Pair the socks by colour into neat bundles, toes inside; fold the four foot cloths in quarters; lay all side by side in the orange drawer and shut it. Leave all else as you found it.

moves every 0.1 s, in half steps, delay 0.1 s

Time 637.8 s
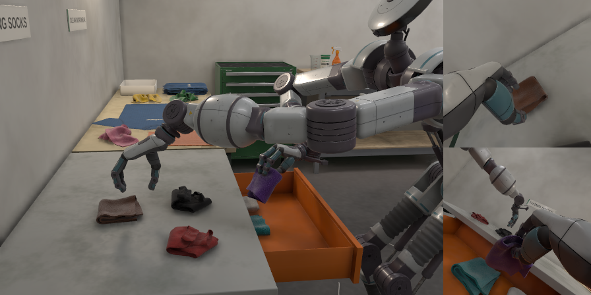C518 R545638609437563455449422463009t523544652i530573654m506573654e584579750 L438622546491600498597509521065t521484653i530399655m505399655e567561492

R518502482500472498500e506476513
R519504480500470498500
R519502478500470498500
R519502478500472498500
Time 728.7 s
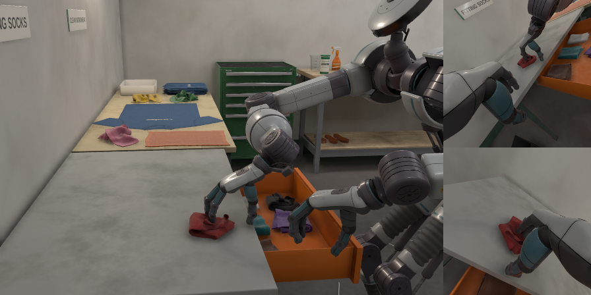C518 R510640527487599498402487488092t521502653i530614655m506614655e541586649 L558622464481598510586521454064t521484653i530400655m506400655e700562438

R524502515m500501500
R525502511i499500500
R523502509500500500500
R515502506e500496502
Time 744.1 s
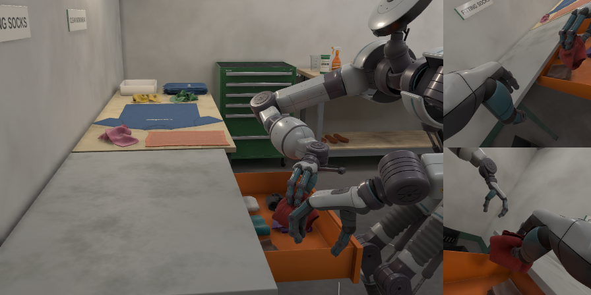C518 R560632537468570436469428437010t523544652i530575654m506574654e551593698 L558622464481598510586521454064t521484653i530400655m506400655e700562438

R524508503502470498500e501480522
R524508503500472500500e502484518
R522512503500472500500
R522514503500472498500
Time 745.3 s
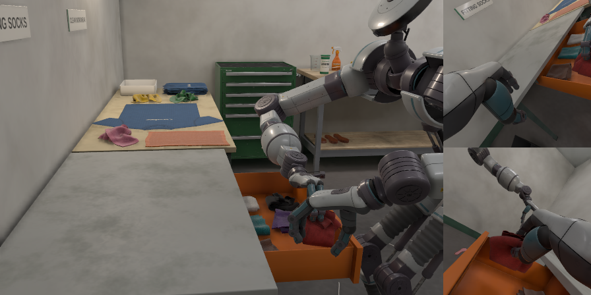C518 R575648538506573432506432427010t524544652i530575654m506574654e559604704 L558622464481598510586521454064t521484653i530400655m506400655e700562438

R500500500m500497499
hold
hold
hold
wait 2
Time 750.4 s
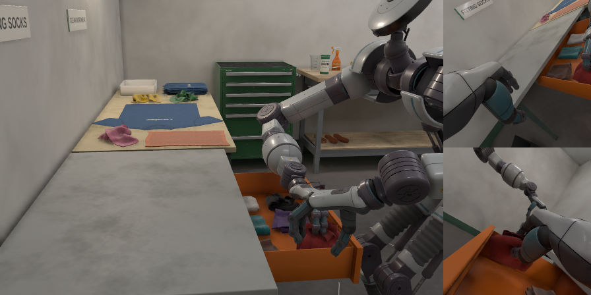C518 R576656532506574432507432427010t524544652i530575654m506573654e560610698 L558622464482598510586521454064t521484653i530400655m506400655e700562438

R503528490502500500500
R498524498504502501500
R500522502506500501500
R499520504508500501500
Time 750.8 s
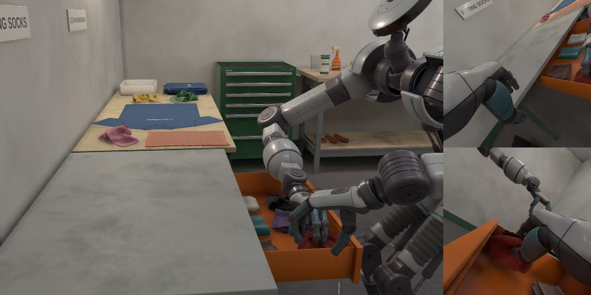C518 R576661531506575434507434425010t524544652i530575654m506573654e559611696 L558622464481598510586521454064t521484653i530400655m506400655e700562438

R499518506512500502500
R499516506512500502500
R499516510514500502500e457434474
R498516512514500500500e457432472
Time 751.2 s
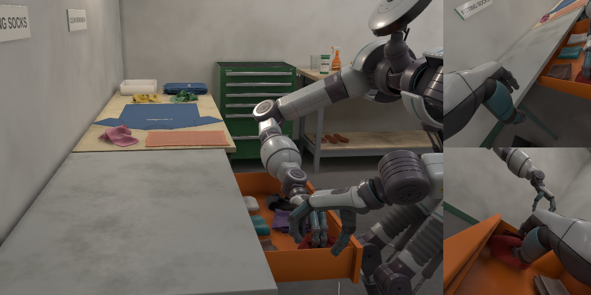C518 R576666533505581441507441420010t524544652i530575654m506573654e552600692 L558623464482598510586521454064t521484653i530400655m506400655e700562438

R497512510512500500500e463436471
R501514510512498502500e471448474
R498514512512498502500e475452477
R500514512510500501500e479458477
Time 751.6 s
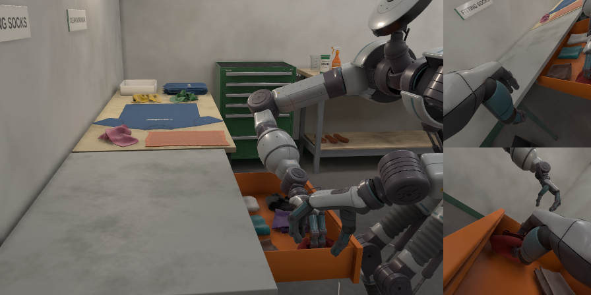C518 R575669536505585448508448415010t524543652i530575654m506573654e546590687 L558623464482598510586521454064t521484653i530400655m506400655e700562438

R496512512510500501500
R498514514510500501500
R498514514510500501500
R498512514510500499500
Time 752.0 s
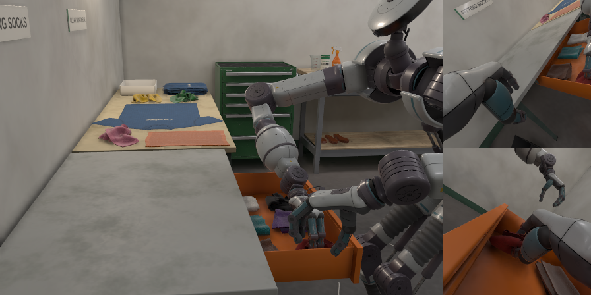C518 R575672539504589454508454412010t523543652i530574654m506573654e543582683 L558622464482598510586521454064t521484653i530400655m506400655e700562438

R496508514510500499500
R499506510
Rm500497499
hold
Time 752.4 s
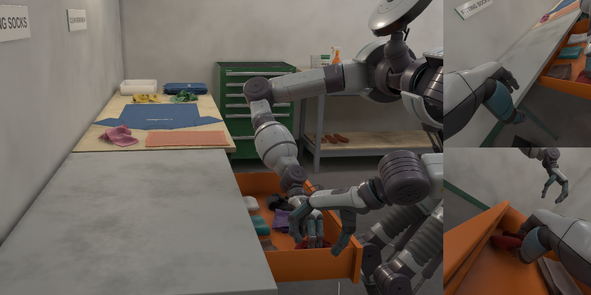C518 R575673541504590458507457410010t523543652i530574654m506573654e541578681 L558622464481598510586521454064t521484653i530400655m506400655e700562438

hold
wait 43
R500502500502500500500
Rt499506498i500496499m500499499
R500500500502500500500t498500500i500500501m500502500
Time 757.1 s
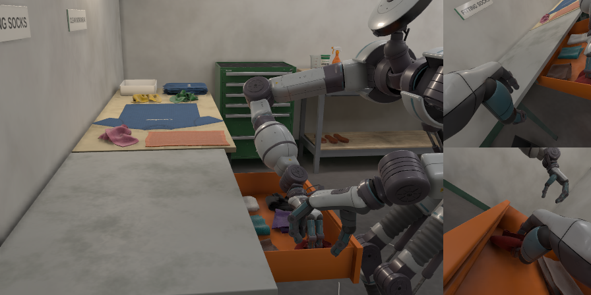C518 R575674541504591458508458410010t523543652i530574654m506573654e541577680 L558622464481598510586521454064t521484653i530400655m506400655e700562438

R500500500504500501500t498494501i500505501m500506501
Rt498496501i500503501m500504501
R500500498504500501500t498493500i500506500m500507500
R500500500t499497500i500502500m500501500
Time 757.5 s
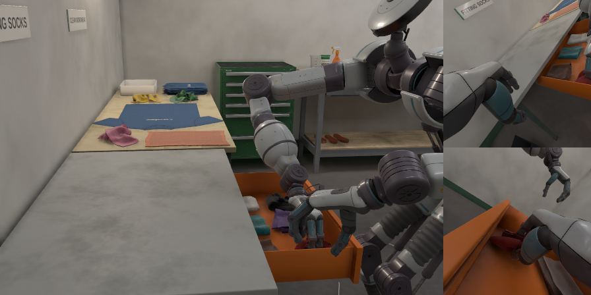C518 R575674541504592460508460409020t522538653i530579655m506578655e539574678 L558622464481598510586521454064t521484653i530400655m506400655e700562438

R500498502504500501500t499495500i500504500m500503500
R499498504504500501500t500499500i500501500m500501500
R499498506504498501500t500497500i500504500m500505500
R500500512506498501500t501500500i500500499m500501500
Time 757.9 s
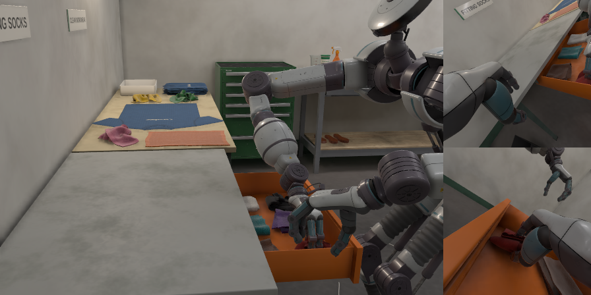C518 R574673542503593462508462408028t521534653i530582655m506581655e538570676 L558622464481598510586521454064t521484653i530400655m506400655e700562438

R498498516506500501500t501497500i500503500m500504500
R498498516t500499500i500501500m500501500
R497498522504500501500t500496500i500504500m500504500
R498498530504500501500t500499500i500501500m500501500
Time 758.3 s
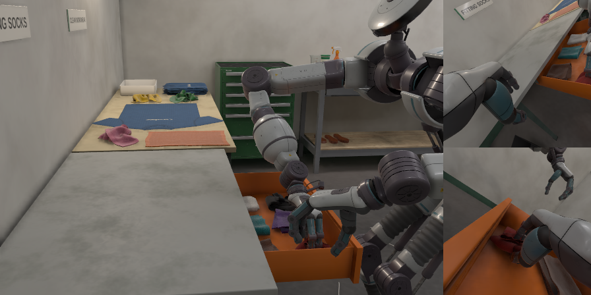C518 R574673545503594465508465407033t521531653i530585655m506585655e538565676 L558622464481598510586521454064t521484653i530400655m506400655e700562438

R498496534504500501500t500496500i500504500m500504500
R497496536t500499500i500501500m500501500e501476522
R496492534504500501500t500496500i500504500m500504500e502476518
R496490528t500499500i500501500m500501500e500474514
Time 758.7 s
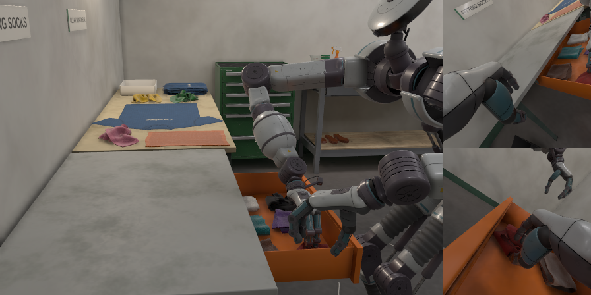C518 R573672553502595468508468406039t521529653i530588655m506588655e538561681 L558622464481598510586521454064t521484653i530400655m506400655e700562438

R500486518504500499500t500496500i500504500m500504500e498468500
R499478510506500501500t500499500i500501500m500501500e495456489
R499466506508500501500t500496500i500504500m500504500e494440481
R499456504506500501500t500499500i500501500m500501500e495428475
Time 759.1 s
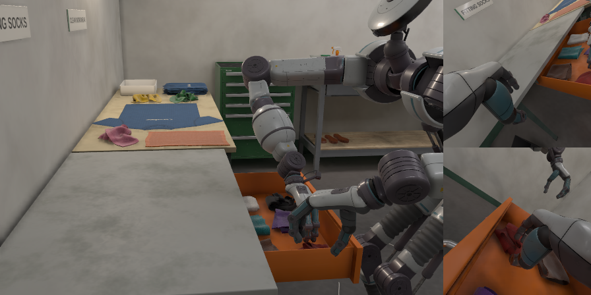C518 R573669557502596471508471405045t521526653i530591655m506591655e537552680 L558622464481598510586521454064t521484653i530400655m506400655e700562438

R500446502506500501500t500495500i500504500m500504500
R502448502508500499500t500493500i500506500m500506500
R498464500t500492500i500507500m500507500
R500488500i500505500
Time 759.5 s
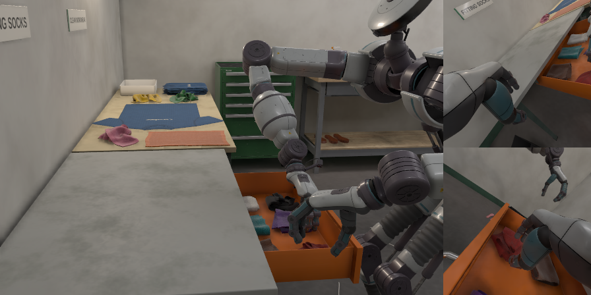C518 R573658557502597475508475403056t521520653i530596655m506597655e537536675 L558622464481598510586521454064t521484653i530400655m506400655e700562438

hold
hold
R494478501504508501500t501502500i500498500m500498500
R488456500510518501500t501504500
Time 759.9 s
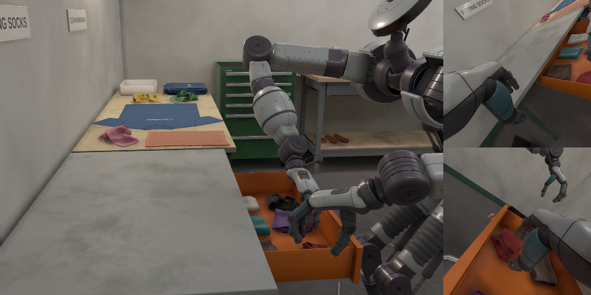C518 R573657558502597476507476403063t521516653i530600655m506600655e537533674 L558622464482598510586521454064t521484653i530400655m506400655e700562438

R488450498510524501500t500502500i500499500m500499500
R490458497508524501500t500505500i500498500m500499500e514418457
R492464499506524501500t500501500m500498500e515438462
R492468499502524500500t500504500i500495500m500495500e511450477
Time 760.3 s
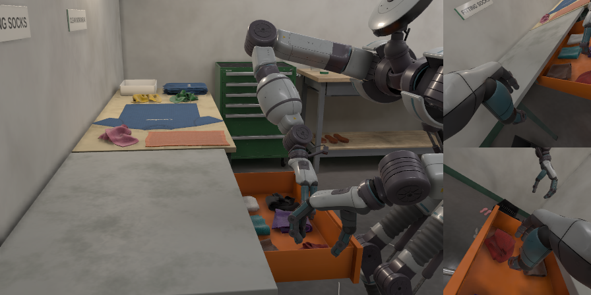C518 R570647557498598482491482402057t521521653i530597655m506598655e540516666 L558622464481598510586521454064t521484653i530400655m506400655e700562438

R497470496500526500500t500504500i500495500m500495500e508476485
R497470490500526500500i500495500m500494500e503488496
R500478488502526500500t500504500i500495500m500494500e498504498
R500478486500526500500t500504500i500495500m500494500e496512499
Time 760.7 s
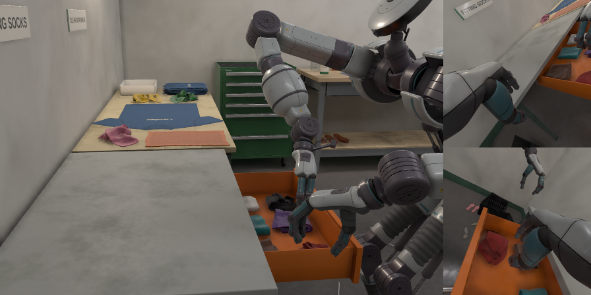C518 R569641556495598483472483406047t522524653i530592655m506591655e541513664 L558622464481598510586521454064t521484653i530400655m506400655e700562438

R502486488500526500500t500504500i500495500m500495500e495514489
R501490490500526502500t500504500i500495500m500495500e491524493
R505494491498526502500t500504500i500495500m500496500e488548498
R505496493496526503500t500504500i500495500m500495500e485562504
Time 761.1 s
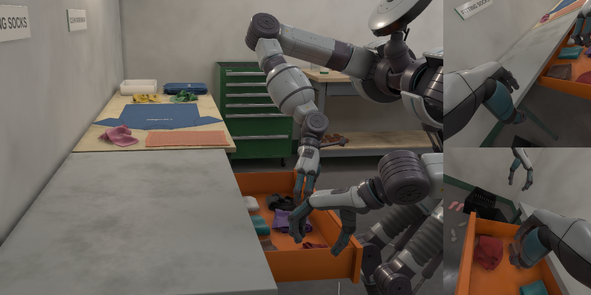C518 R569638554492598484454483413036t522529653i530585655m506585655e539519663 L558622464481598510586521454064t521484653i530400655m506400655e700562438

R507500495495526505500t500505500i500495500m500496500e487562492
R511500493493528507500t500505500i500495500m500495500 Le500498500
R515502494491528507500t500505500i500496500m500496500e486576484
R513498492491524509500t499505500i500497500e487588494
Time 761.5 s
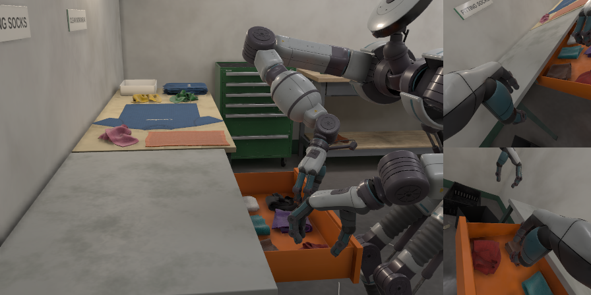C518 R571637552485597482438477425025t522534653i530579655m506579655e537532661 L558622464481598510586521454064t521484653i530400655m506400655e700562438

R510504499495514505500t500503499i500497499m500498499e492564497
Rt500506498i500495499m500497499
Rt500501500i500501500m500500499
Ri500502501m500501501
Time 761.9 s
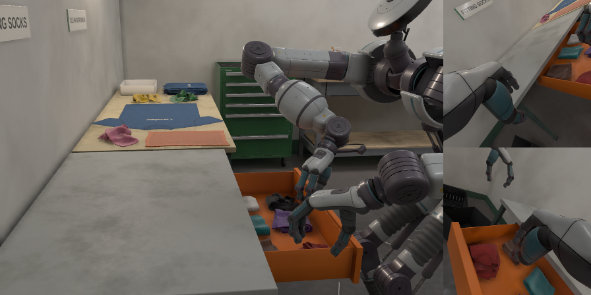C518 R572637552481596481432473432015t522540652i530575654m506576654e536540661 L558622464481598510586521454064t521484653i530400655m506400655e700562438

hold
hold
B496500500
B485500500
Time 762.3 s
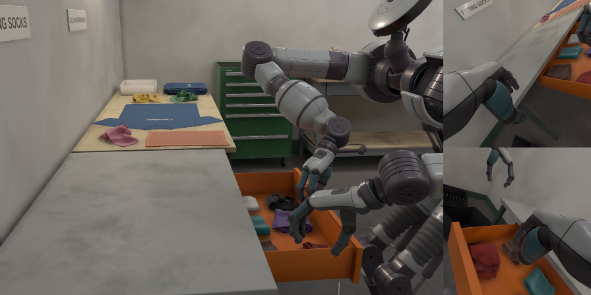C518 R572637552481596481432473432019t521539653i530578655m506578655e536540661 L558622464482598510586521454064t521484653i530400655m506400655e701562438

B469500500
Rm500500499 B455500500
B446500500
R508496501500502502500 B444500500
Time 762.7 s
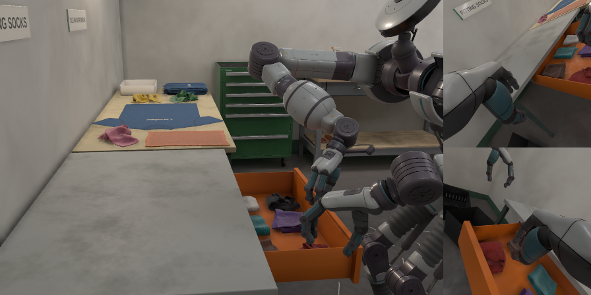C518 R586637554481596481432473431019t521539653i530578655m506577654e553540663 L572623466482598510587521454064t521484653i530400655m506400655e718562440

B449500500
B460500500
R492504499 B475500500
B490500500
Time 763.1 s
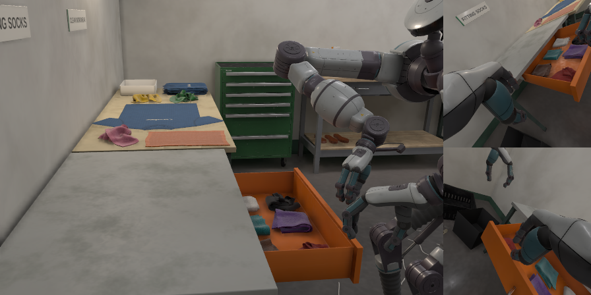C518 R608637556480596481432472432019t521539653i530578655m506577654e571541665 L593622469481598510586521454064t521484653i530400655m506400655e736562443

hold
hold
hold
hold
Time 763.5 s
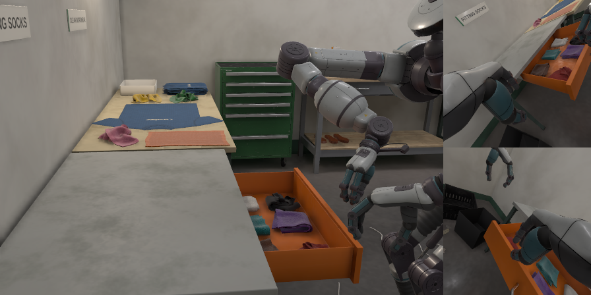C518 R607638556481596481432473432019t521539653i530578655m506577654e571541665 L593623469482598510586521454064t521484653i530400655m506400655e736562443

hold
hold
hold
R500504500i500498500
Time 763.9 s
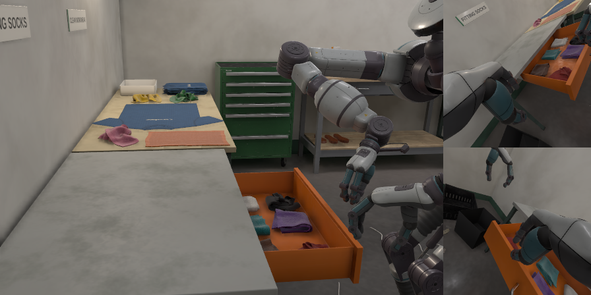C518 R608637556480596481432473432019t521539653i530578655m506577654e571541665 L593622469481598510586521454064t521484653i530400655m506400655e736562443

R509516505495504505500e497552506
R521528509491508511500t500505499i500496499m500499500e499606508
R525538511486510512500t500502500e502614502
R519542511486508514500t500504500i500496500m500496500e507610505
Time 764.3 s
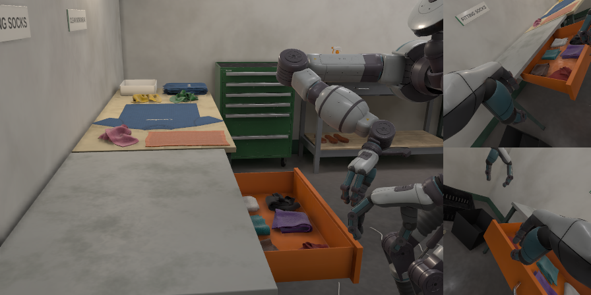C518 R610641558475594477431466436015t522541653i530575655m506577654e571557666 L593622469481598510586521454064t521484653i530400655m506400655e736562443

R515544510488508517500t500503500m500496500e515618512
R511548509488510517500t500504500i500496500m500496500e522624517
R507552509486510516500t500503500m500496500e528618516
R503560510485512518500t500504499i500496499m500499500e537624527
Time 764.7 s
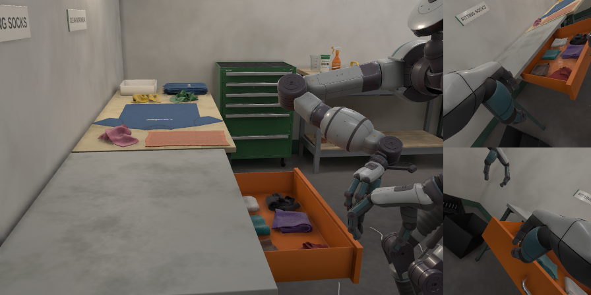C518 R613650559463588470432453444007t522545653i530571655m506573654e575581669 L593622469481598510586521454064t521484653i530400655m506400655e736562443

R498564512485512520500t499500500i500499500e551634541
R498564512485510520500t500503500i500496500m500497500e562630549
R499554510488508517500m500496500e559606544
R497540506490506513500t500504500i500496500m500495500e548578535
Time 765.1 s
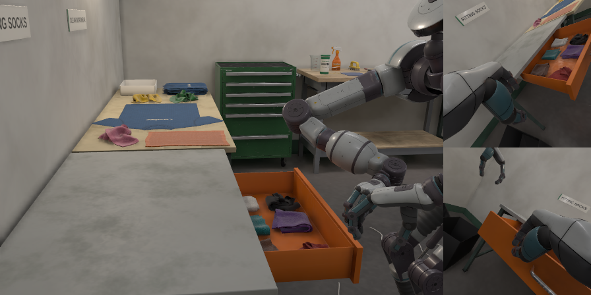C518 R612663561450579465435439455002t521547653i530567655m506570654e587607678 L593622469481598510586521454064t521484653i530400655m506400655e736562443

R492524501495504509500t500504500m500495500e535550527
R490512499497502506500t500504499i500497499m500499500e523530521
R486506498498502502500t501512496i500491497m500497498e515518520
R484504500498502502500t501514495i500490496m500497498e512512520
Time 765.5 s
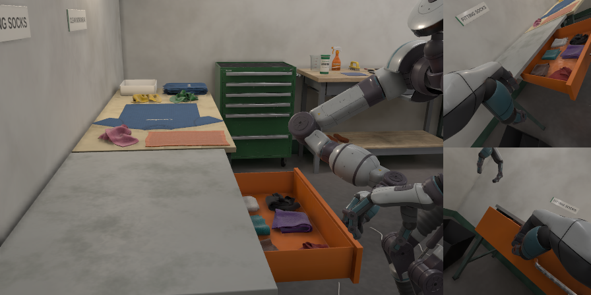C518 R610667561444575464437434459000t521550653i530565655m506566654e592615683 L593622469481598510586521454064t521484653i530400655m506400655e736562443

R482502500t501505499i500495499m500499500e506504513
R480502497t501501500i499497499m500501501e499496508
R478502497500500502500t500500499i499498499m500502501e496494503
R476502497498502502500t500502499m500501500e496492503
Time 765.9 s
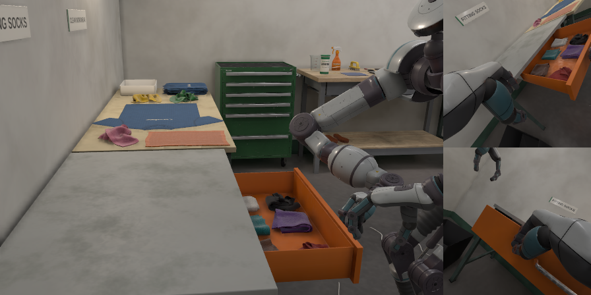C518 R606668561443574464438433460000t521550653i530565655m506565654e593615685 L593622469481598510586521454064t521484653i530400655m506400655e736562443

R472502496498502502500i500498499m500502501e496492503
R462504497498502502500e496490503
R454506496498504502500e494490503
R450506495500504502500e494488503
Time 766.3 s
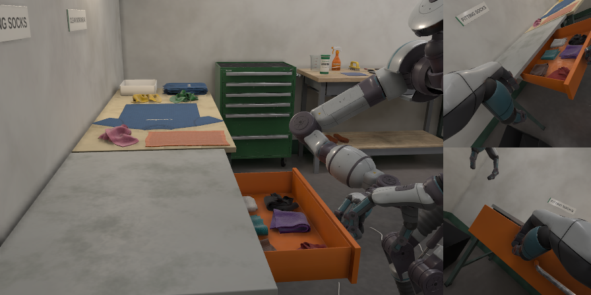C518 R601667560441572464439431462000t521549653i530564654m506560651e592614685 L594622469481598510586521454064t521484653i530400655m506400655e736562443

R448506495500504502500e494488503
R444504495498504502500e494488503
R442504494498504502500e494488503
R440506494498506502500t501504499i500497499e494490501
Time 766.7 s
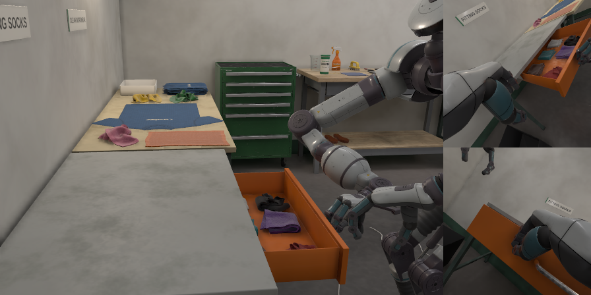C518 R592667559438570465439429465000t521549653i530564654m506560651e591612685 L594622469481598510586521454064t521484653i530400655m506400655e736562443

R438506494497506504500e492488499
R438504494497506504500e492488499
R440504496498504502500e492488499
R440504496498504502500e494490499
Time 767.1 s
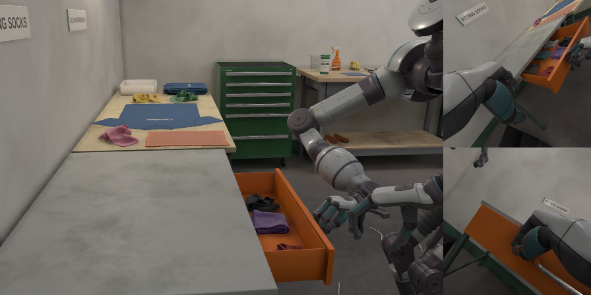C518 R581668557434567466441426468000t521549653i530564654m506560651e590610684 L594622469481598510586521454064t521484653i530400655m506400655e736562443

R442504496498504502500e494490499
R444504497498504502500e494492497
R446504497498504502500e494492497
R448504495498504502500e495492495
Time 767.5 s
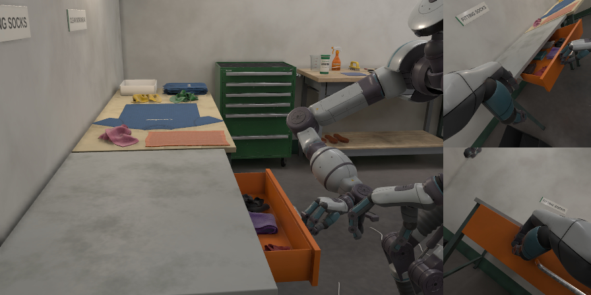C518 R571668556432565467442424471000t521549653i530564654m506560651e589609683 L594622469481598510586521454064t521484653i530400655m506400655e736562443

R448504497498504502500e495492495
R448504497498504502500e497494496
R448504497500504502500e497494496
R450504495500502502500e495492495
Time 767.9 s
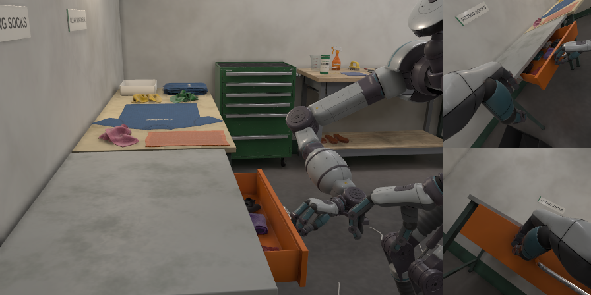C518 R562668555430563468443422473000t521549653i530564654m506560651e588608682 L594622469481598510586521454064t521484653i530400655m506400655e736562443

R450504495498502502500e495494495
R450504495498504502500e497496494
R450504497498504502500e497494494
R452504498e495492493
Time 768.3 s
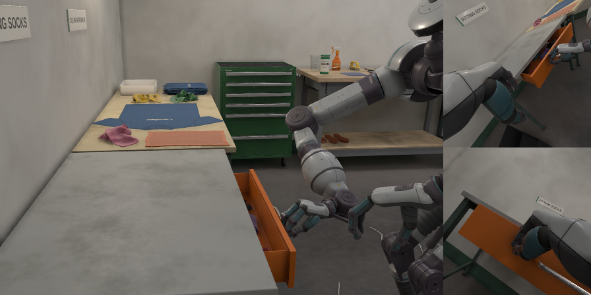C518 R553668554427561469444421475000t521549653i530564654m506560651e587608680 L593622469481598510586521454064t521484653i530400655m506400655e736562443

R452504498498502502500e495494493
R452504498498502502500e495496491
R452504498500502502500t500503499i500498499e497496492
R452504496500502502500e497496492
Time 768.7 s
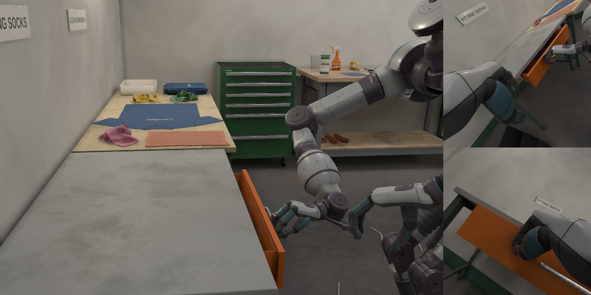C518 R545668553425559469446419477000t521549653i530564654m506560651e587607678 L594622469481598510586521454064t521484653i530400655m506400655e736562443

R452504496498502502500e497496492
R456504496t501504499e495496491
R468504500e497496496
Re498496498
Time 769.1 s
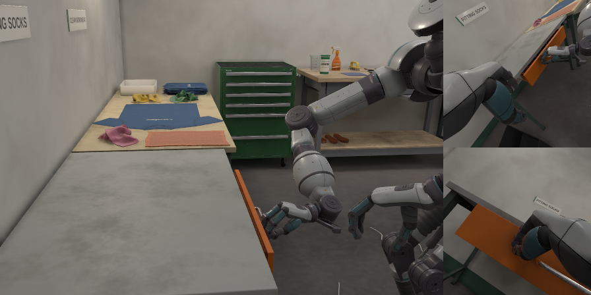C518 R538668552424557469447418478000t521550653i530564654m506560652e586607677 L594622469481598510586521454064t521484653i530400655m506400655e736562443

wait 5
Rt500503499
hold
hold
R482502500500500500500
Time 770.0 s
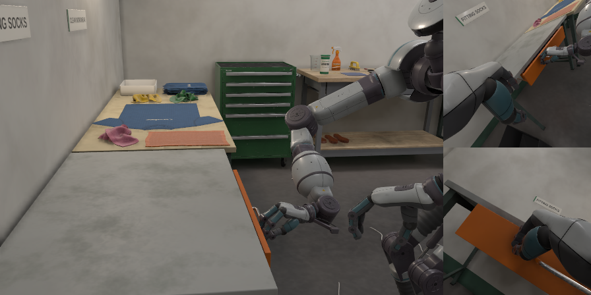C518 R537669552424557469447418478000t521550653i530565654m506561652e586606677 L594622469481598510586521454064t521484653i530400655m506400655e736562443

R474502499
R470504498498500500500
R472504498498500500500
R474504499
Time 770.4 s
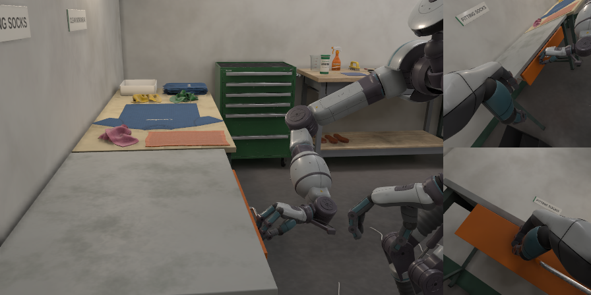C518 R533668552423556469448417479000t521550653i530565654m506560651e586607676 L593622469481598510586521454064t521484653i530400655m506400655e736562443

R476504499
R478504499
R480504499e495492495
R480504499e495490495
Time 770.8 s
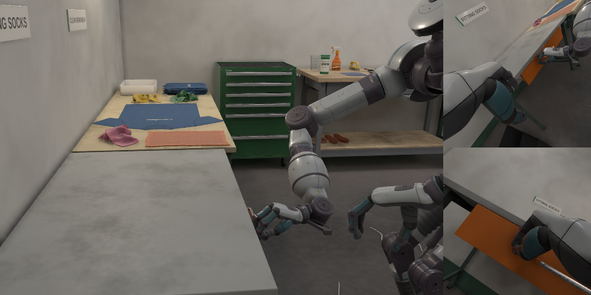C518 R531669551423556469449417479000t521550653i530565654m506560652e586606675 L594622469481598510586521454064t521484653i530400655m506400655e736562443

R480502499e497494496
R482502500e496496497
R484504500
R484504500
